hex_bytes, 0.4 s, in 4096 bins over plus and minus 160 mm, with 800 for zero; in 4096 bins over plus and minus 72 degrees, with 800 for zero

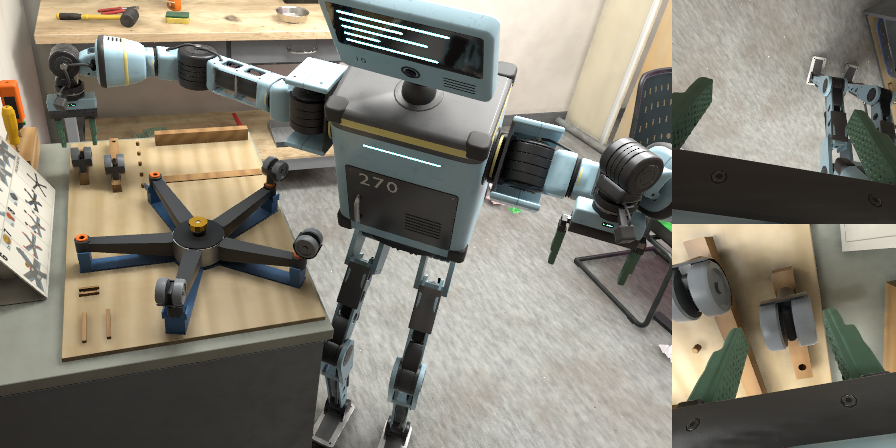R -587 804 1405, 3 100 -6, -95 1 -31, 62. L 511 655 844, 0 100 0, -93 0 37, 110. Base. Camera 930, 5 58 81, 100 -9 0

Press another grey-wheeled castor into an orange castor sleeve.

7EA80C9737DD7ED8006EB800800800800800800000800800800
